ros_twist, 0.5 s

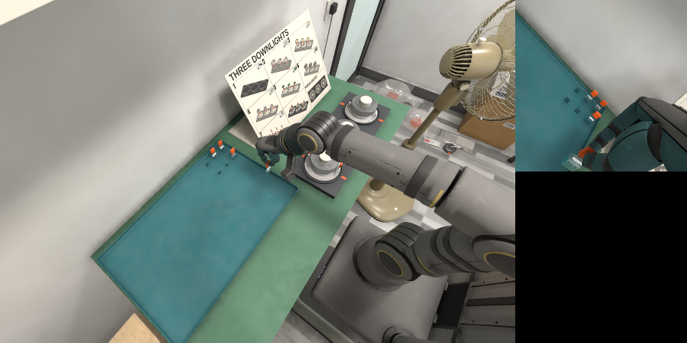R 445 10 154, 3 -1 -100, 100 -3 3, 0, tips 13 31 104, 14 44 105, 6 37 53. Base. Camera 238 287 688, 34 -38 -86, -80 -60 -5

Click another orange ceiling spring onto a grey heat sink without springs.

twist: {linear: {x: -0.140, y: -0.178, z: -0.002}, angular: {x: -0.01, y: -0.02, z: -0.02}}
gripper: {position: 0.000}
thumb: {thumb_x: 0.000, thumb_y: 0.000, thumb_z: 0.000}
index: {index_x: 0.000, index_y: 0.000, index_z: 0.000}
middle: {middle_x: 0.000, middle_y: 0.000, middle_z: 0.000}
cmd_vel: {linear: {x: 0.000, y: 0.000}, angular: {z: 0.000}}
